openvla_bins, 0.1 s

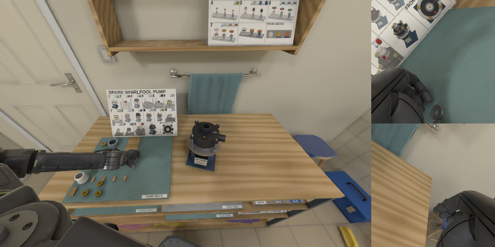R 478 73 263, 0 74 67, 31 -64 71, 81, tips 13 -10 103, 18 89 104, 3 90 105, -11 90 102, -24 88 86. L -266 210 672, -1 74 67, -14 66 -73, 16, tips 14 -20 91, 14 -59 91, 6 -37 62, -8 -34 55, -18 -32 50. Base. Head 18 42. Camera 613, 0 -74 -67

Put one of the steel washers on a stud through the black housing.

128 128 128 128 128 128 255 128 128 128 128 128 128 128 128 128 128 128 128 128 128 128 128 128 128 128 128 128 37 129 124 128 129 132 128 128 128 128 128 128 128 128 128 128 128 128 128 128 128
